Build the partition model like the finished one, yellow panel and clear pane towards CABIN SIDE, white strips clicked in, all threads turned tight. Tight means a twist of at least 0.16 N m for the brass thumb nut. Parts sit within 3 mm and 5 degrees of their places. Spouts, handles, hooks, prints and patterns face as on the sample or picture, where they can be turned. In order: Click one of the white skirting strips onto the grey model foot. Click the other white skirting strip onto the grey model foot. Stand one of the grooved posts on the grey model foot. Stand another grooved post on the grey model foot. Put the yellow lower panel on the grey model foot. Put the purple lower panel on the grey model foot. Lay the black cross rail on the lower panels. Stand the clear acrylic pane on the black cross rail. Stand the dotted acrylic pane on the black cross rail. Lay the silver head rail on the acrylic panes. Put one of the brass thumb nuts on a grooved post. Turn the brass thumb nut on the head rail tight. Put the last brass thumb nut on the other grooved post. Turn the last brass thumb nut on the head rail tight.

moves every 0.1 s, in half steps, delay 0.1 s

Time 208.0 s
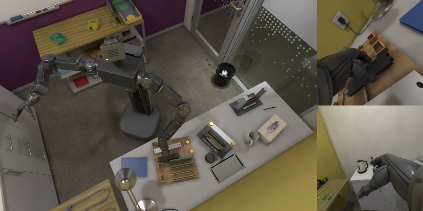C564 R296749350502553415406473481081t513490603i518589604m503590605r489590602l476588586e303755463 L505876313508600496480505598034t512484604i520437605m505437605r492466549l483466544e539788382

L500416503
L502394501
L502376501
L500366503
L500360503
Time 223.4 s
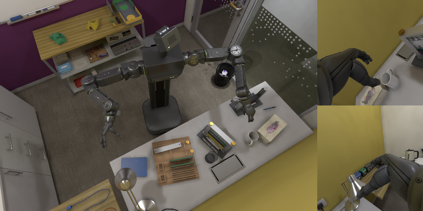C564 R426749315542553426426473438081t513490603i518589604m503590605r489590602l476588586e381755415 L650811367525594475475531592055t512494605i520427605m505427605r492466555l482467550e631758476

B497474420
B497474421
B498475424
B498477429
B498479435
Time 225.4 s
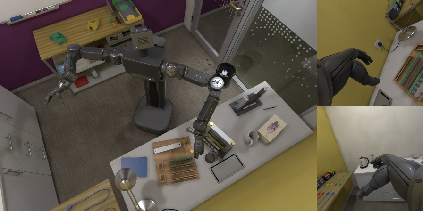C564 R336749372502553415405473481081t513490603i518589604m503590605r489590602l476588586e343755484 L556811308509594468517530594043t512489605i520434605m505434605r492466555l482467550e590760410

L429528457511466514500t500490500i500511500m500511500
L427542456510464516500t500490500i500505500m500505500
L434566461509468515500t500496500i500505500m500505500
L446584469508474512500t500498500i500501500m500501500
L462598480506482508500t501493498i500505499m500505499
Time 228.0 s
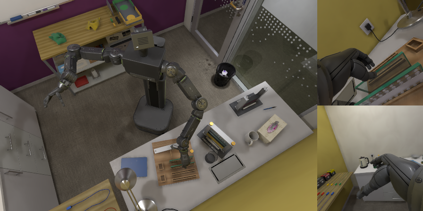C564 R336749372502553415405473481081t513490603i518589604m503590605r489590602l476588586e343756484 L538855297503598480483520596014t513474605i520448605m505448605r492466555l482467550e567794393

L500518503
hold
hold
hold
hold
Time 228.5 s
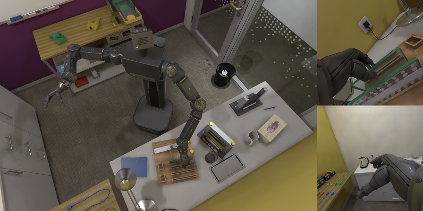C564 R336749372502553415405473481081t513490603i518589604m503590605r489590602l476588586e343756484 L538859297503598480483521596014t513474605i520448605m505448605r492466555l482467550e565796393

Lt500495500i500505500m500505500
hold
Lt500495500i500506500m500506500
Lt500495500i500506500m500506500
Lt500499500i500506500m500506500
Lt501493497i499503498m500503498
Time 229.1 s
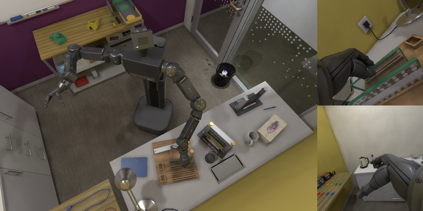C564 R336749372502553415405473481081t513490603i518589604m503590605r489590602l476588586e343756484 L538859297503598480483521596004t513470605i520453606m505453606r492466555l482467550e565796393

Lt502485494i498506497m499505496r500500498l500500498
L502500501t503478491i498507496m499507495
Lt502480492i498508496m499508495r500500498l501500498
Li498509496m499509495r500500498l501499498
Lr500500498
Lr500500498l500500498
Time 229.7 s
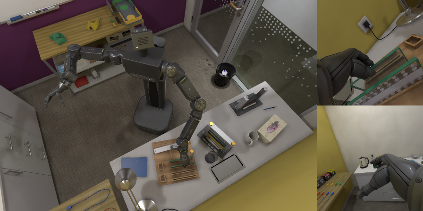C564 R336749372502553415405473481081t513490603i518589604m503590605r489590602l476588586e343756484 L538859297503598480483520596001t512468604i520455605m505454605r492466552l483467547e565796393

hold
Lr500500498l500500498
L500496503
L500482503r499500498l500499498
L502468501
L502450501
L502434501r500499499l500499499
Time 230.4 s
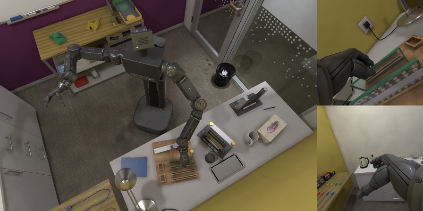C564 R336749372502553415405473481081t513490603i518589604m503590605r489590602l476588586e343756484 L538857297503598480483520596001t512468604i520455605m504454605r492466549l482466544e566795393

L500410503
L499388502
L500370503e529444496
L500358503i497510496r500499499e526440493
L500354503
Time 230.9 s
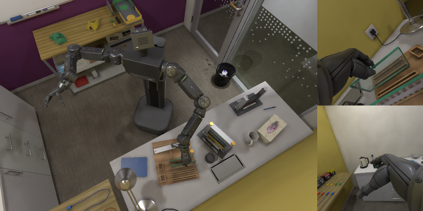C564 R336749372502553415405473481081t513490603i518589604m503590605r489590602l476588586e343756484 L538841297504598480483521596001t512468604i520455605m504454605r492465548l482465543e572788393

L500354503500502500500
L493354505500508500500
L484360507500516500500
L473374511500528497500
L462396515500538497500
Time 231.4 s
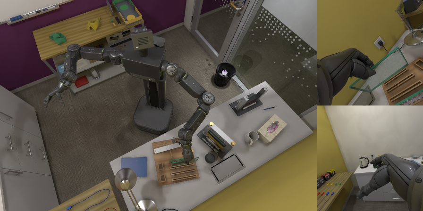C564 R336749372502553415405473481081t513490603i518589604m503590605r489590602l476588586e343756484 L537811297503598479485521597001t512468604i519454605m504455605r492465547l482465543e576777392

L454424519500544497500
L451446519498546499500
L452466518498546499500
L455478517500544500500
L462488515500538500500
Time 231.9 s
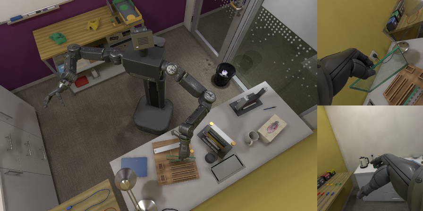C564 R336749372502553415405473481081t513490603i518589604m503590605r489590602l476588586e343756484 L527793300499598479516521596001t512468604i519454605m504455605r492465547l482465543e576772391

L470494512500530500500
L482496509
L492496506500510500500
hold
L500498503
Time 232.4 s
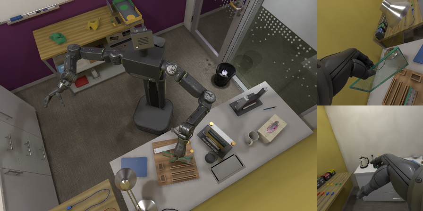C564 R336749372502553415405473481081t513490603i518589604m503590605r489590602l476588586e343756484 L521791302495598480535521591001t512468604i519454605m504455605r492465547l482465543e576772391

Lt501481492i499510496r500499500
hold
hold
hold
L502500504
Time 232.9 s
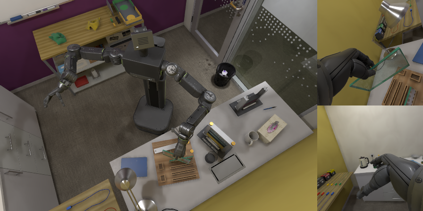C564 R336749372502553415405473481081t513490603i518589604m503590605r489590602l476588586e343756484 L521791302495598480536521591001t512468604i520455605m504455605r492464547l482465543e576772391

hold
hold
hold
hold
B500502505
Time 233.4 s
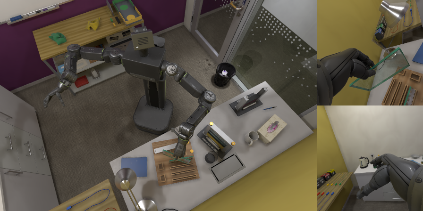C564 R336749372502553415405473481081t513490603i518589604m503590605r489590602l476588586e343756484 L521792302495598480536521591001t512468604i520455605m504455605r492464547l482465543e576772391

B500505513
B500509523
B500512532
B500516541
B499519549
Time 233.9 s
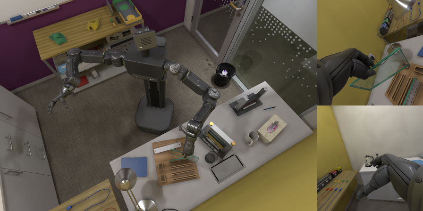C564 R348749360509553415407474474081t513490603i518589604m503590605r489590602l476588586e346756475 L538792305497598479529521594001t512468604i520455605m504455605r492464547l482465543e584772396

B499521557
B499524563
B499526569
B499528574
B499529578
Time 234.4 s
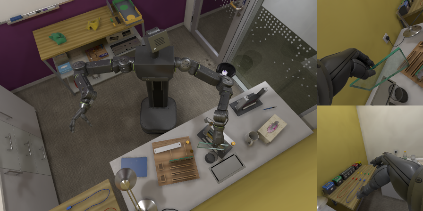C564 R390749331528553420416474453081t513490603i518589604m503590605r489590602l476588586e361756445 L587792322501598479506521598001t512468604i520455605m504455605r492464547l482465543e610772419

B498530580
B498531581
B498531582
B498531582
B498530580
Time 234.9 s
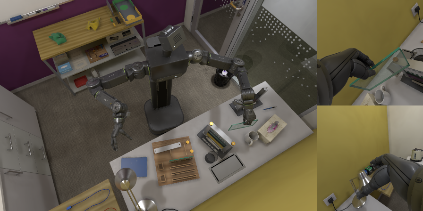C564 R453749309551553432433473430081t513490603i518589604m503590605r489590602l476588586e390756409 L644792359507598480477521595001t512468604i520455605m504455605r492464547l482465543e636772459

B499529577
Lt502481492i497510495m501508496 B499527572
B499526567
B499523561
B499521555
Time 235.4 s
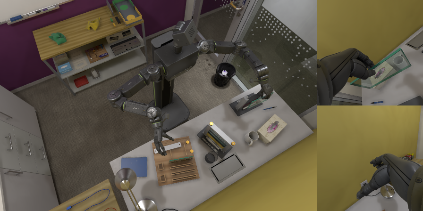C564 R513749307567553448455473415081t513490603i518589604m503590605r489590602l476588586e427756385 L684792406512598483452521585001t512468604i519456605m506454605r492464547l482465543e649772501

B499518547
B500515539
B500511530
B500507520
L494496498 B500504511
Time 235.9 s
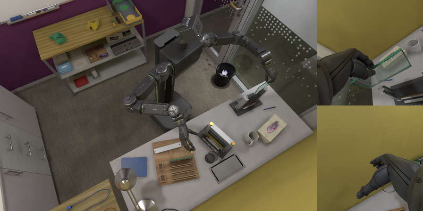C564 R546748313574553458468473409081t513490603i518589604m503590605r489590602l476588586e451756376 L700792437515598485440521577001t512468604i519456605m507454605r492464547l482465543e651772527

Lt503481492i499509497
hold
hold
hold
hold
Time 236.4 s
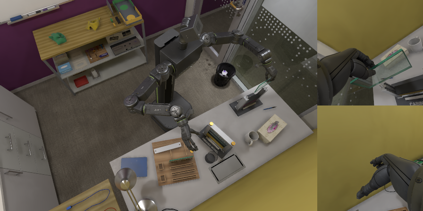C564 R548749313575553459469473409081t513490603i518589604m503590605r489590602l476588586e454756376 L700792439515598485439521576001t512468604i521456605m507454605r492464547l482465543e651772530

L489498494504506501500
L479502485507512504500
L466516475512520504500t504480492i497509496
L462534471513524506500
L469548478510520503500
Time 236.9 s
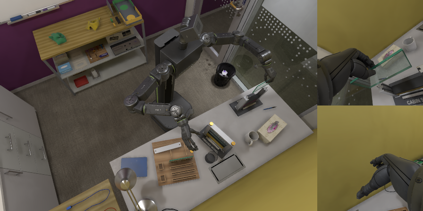C564 R548749313575553459469473409081t513490603i518589604m503590605r489590602l476588586e454756376 L697793436512599489444516582001t513468604i520456605m507454605r492464547l482465543e652773528

L482550488
L491536498
hold
hold
hold
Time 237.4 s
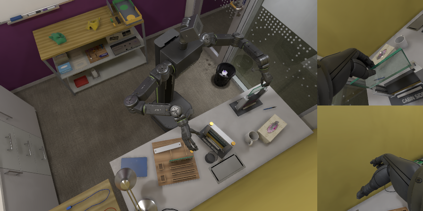C564 R548749313575553459469473409081t513490603i518589604m503590605r489590602l476588586e454756376 L694801434510599492450512586001t513468604i520455605m507454605r492464547l482465543e652776526

hold
Lm498509496l501501502
hold
hold
Ll501502501
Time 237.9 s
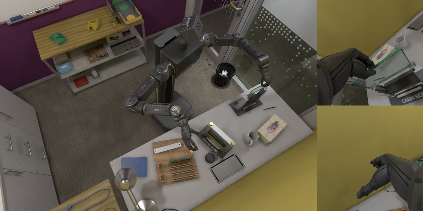C564 R548749313575553459469473409081t513490603i518589604m503590605r489590602l476588586e454756376 L694801434510599492450512586001t513468604i520455605m506454606r492464547l482466544e652776526

hold
hold
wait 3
L497510503
L498524506501502498500
L496532507
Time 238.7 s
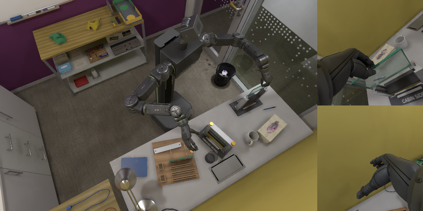C564 R548749313575553459469473409081t513490603i518589604m503590605r489590602l476588586e454756376 L694802434510599491450513586001t513468604i520455605m506454606r492464547l483468545e652776526

L496532507
L498526506
L497518503
L496510502
L494504501
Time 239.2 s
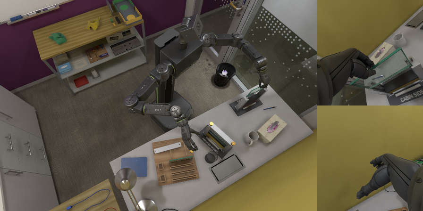C564 R548749313575553459469473409081t513490603i518589604m503590605r489590602l476588586e454756376 L694808435511599492451512586001t513468604i520455605m506454606r492464547l483468545e651778528

L496504502500500503500
L500504503499500504500
L502508504
L502508504497500503500
L500506503
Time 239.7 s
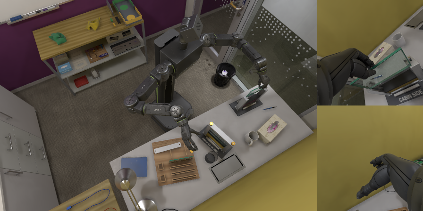C564 R548749313575553459469473409081t513490603i518589604m503590605r489590602l476588586e454756376 L693810435509599492451512586001t513468604i520455605m506454606r492464547l483468545e651778528

hold
hold
L499498502
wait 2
L499514502
L500530503500502500500
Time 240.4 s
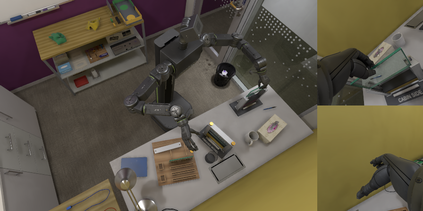C564 R548749313575553459469473409081t513490603i518589604m503590605r489590602l476588586e454756376 L694811435508599491450512586001t513468604i520455605m506454606r492464547l483468545e650778528

L500552503
L500568503
L499580502
L496584502
L496570502
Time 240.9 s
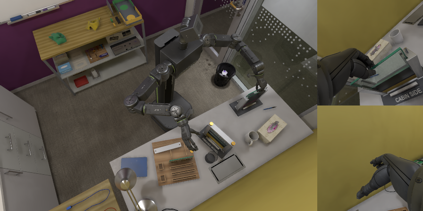C564 R548749313575553459469473409081t513490603i518589604m503590605r489590602l476588586e454756376 L694822435508599491451512587001t513468604i520455605m506454606r492464547l483468545e649782528

L496552502
L499534502
L499524502
L499514502
hold
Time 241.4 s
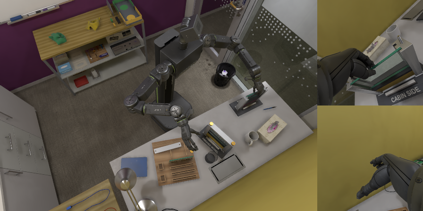C564 R548749313575553459469473409081t513490603i518589604m503590605r489590602l476588586e454756376 L694834435508599491451512587001t513468604i520455605m506454606r492464547l483468545e648786527

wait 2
Lt502490497i499505498m499505498
Lt500501500i500501500m500501500
Li500499500m500499500
Lt500501500i500498500m500498500
Lt500501500i500497500m500497500
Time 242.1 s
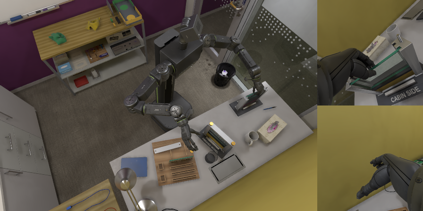C564 R548749313575553459469473409081t513490603i518589604m503590605r489590602l476588586e454756376 L694834435508599491451512587004t512470605i521455606m506454606r492464547l483468545e648786527

Lt500502500i500497500m500497500
Lt500508500i500491500m500492500r500502502l500500501
Lt500506500r500501502
Lr500502505l500499503
Li499498500l500500503
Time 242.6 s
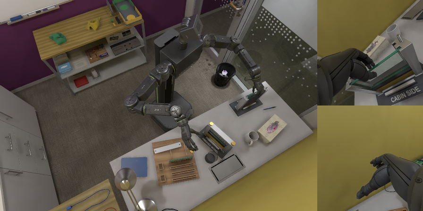C564 R548749313575553459469473409081t513490603i518589604m503590605r489590602l476588586e454756376 L694834435508599491451512587018t512476605i521446606m506446606r492465549l483468546e648786527

Lm499500500
Lr500500502
L499498502l500500501
L499496502r500500502
L499488502
